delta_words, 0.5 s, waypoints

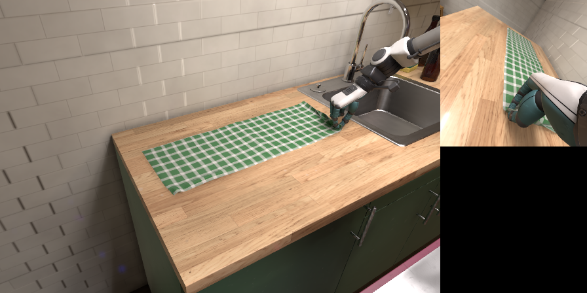R 405 534 889, 0 100 -1, -99 0 -15, 0, tips 14 39 123, 18 55 124, 6 45 63, -10 44 56. Camera 555, 0 57 82, 100 0 0

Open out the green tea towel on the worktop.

R left 1 down 1 near 1t503514495i501487494m500500500r500500500
